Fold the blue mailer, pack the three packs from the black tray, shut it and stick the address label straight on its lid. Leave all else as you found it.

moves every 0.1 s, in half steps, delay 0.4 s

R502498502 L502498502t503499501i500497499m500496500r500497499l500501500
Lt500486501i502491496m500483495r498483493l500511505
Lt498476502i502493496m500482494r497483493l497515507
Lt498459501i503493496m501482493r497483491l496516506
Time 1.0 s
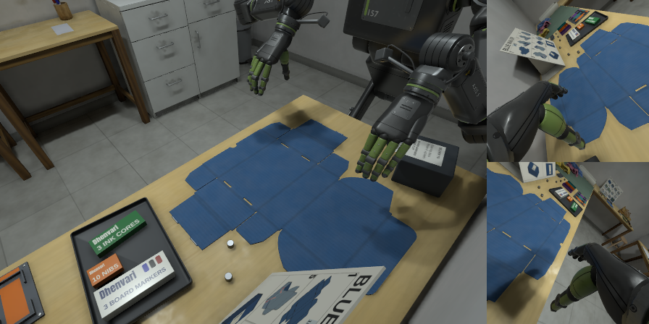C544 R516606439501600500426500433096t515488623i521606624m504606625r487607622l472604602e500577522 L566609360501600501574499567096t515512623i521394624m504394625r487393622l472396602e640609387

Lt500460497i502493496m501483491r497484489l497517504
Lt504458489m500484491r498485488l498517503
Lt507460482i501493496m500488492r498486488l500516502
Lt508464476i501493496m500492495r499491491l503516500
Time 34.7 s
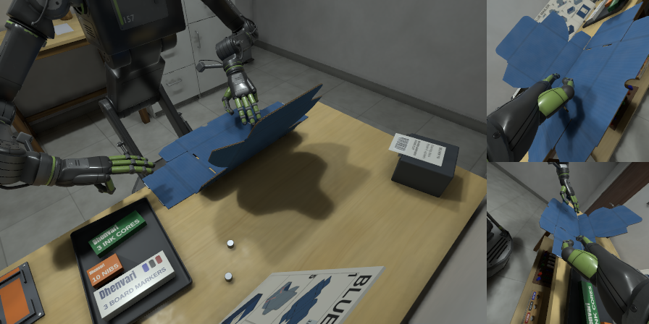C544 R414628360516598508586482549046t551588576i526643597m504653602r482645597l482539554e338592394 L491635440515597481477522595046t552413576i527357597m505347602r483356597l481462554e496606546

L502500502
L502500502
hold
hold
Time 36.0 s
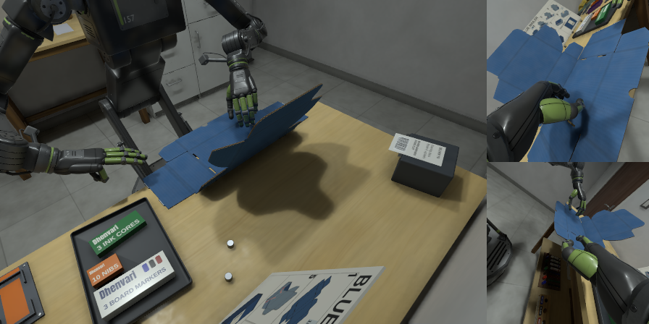C544 R401640383526596506589473538046t551587576i526643597m504653602r482645597l482539554e317595421 L490627430508599486502514599047t523473624i521415625m504406625r488408621l473427610e507600532

R540568580500504498500 L494512430514548507500t500498500i500502500m500500499r500506500l501499500
R563556567 L493524432512544507500t501483497i500509499m500501499
R573542556500500500500 L495530442510536505500t500497500i500503500m500502500
R572524542 L498528462506524502500t501485496i500509498m500510499
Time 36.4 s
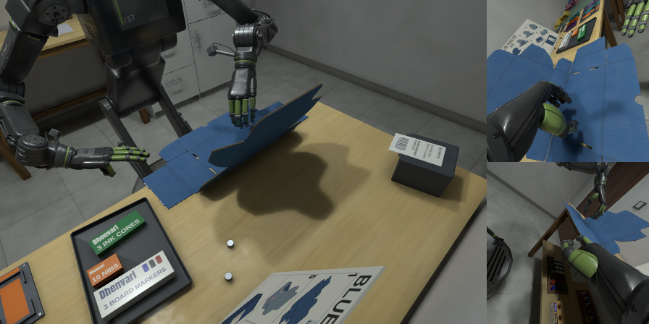C544 R399657403534594504589466530046t551587576i526643597m504653602r482645597l482539554e316600445 L489623418502600494533505594043t515481624i521425625m504421626r487423621l472425610e513593514

R567508527e542528506 L501522480502512500500t499508501i500496500m500504500
R563496517e540526502 L502520494m500503500
R563492515 L502518500
R563490513 L502518500
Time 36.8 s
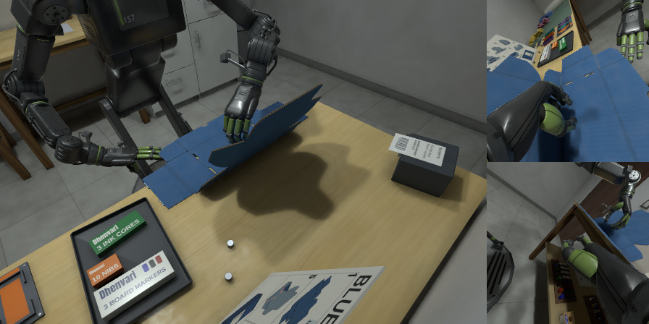C544 R412667415534594504590466529046t551587576i526643597m504653602r482645597l482539554e324607451 L488628406497600502556500583030t515472623i521431625m504423625r487426621l473425610e510590496

R561490513 L502516500
R540492508 L500510500
R514496505
R500498502
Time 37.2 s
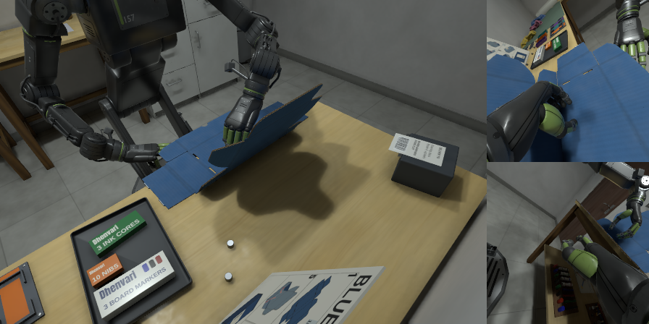C544 R428666419534594504590466529046t551587576i526643597m504653602r482645597l482539554e332613450 L488633404497600502559500581036t514478624i521428625m504427625r487427621l473425610e509591495

L500498502
L500500502
L500508502
L500516502500502500500
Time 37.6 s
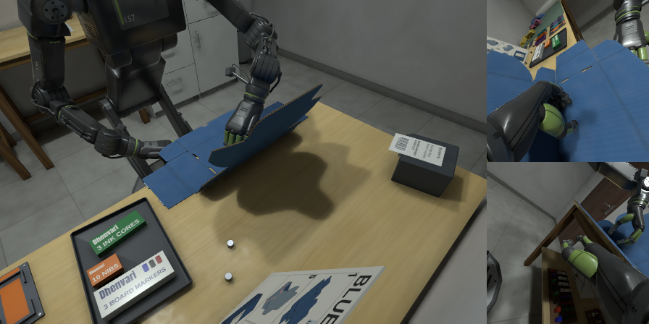C544 R433666420534594504590466529046t551587576i526643597m504653602r482645597l482539554e336615450 L488635404497600502559500581036t514479624i521428625m504427625r487427621l473425610e509592495

L500522502
L498528504
L500532504t500497500
L500534504t501491499i500503500m500501500
